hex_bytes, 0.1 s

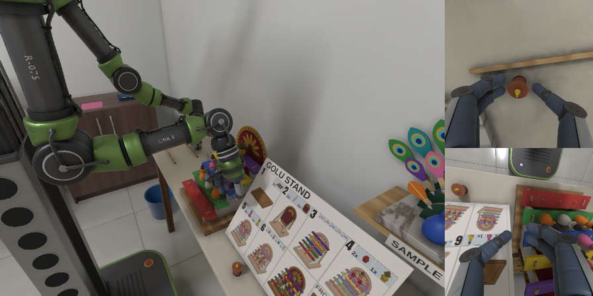R 15 490 555, -4 98 19, -63 -18 76, 23, tips 0 -20 145, 12 20 146, -12 19 147. L -142 643 1115, 2 100 -8, -23 8 97, 44, tips 0 31 145, 12 -30 146, -12 -30 147. Base. Camera 666, 0 51 86, 100 1 0

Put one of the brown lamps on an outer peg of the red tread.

800800800800800800D27800800800800800800800800800800800800800800800AA98007EC80080081480080081D801800800800
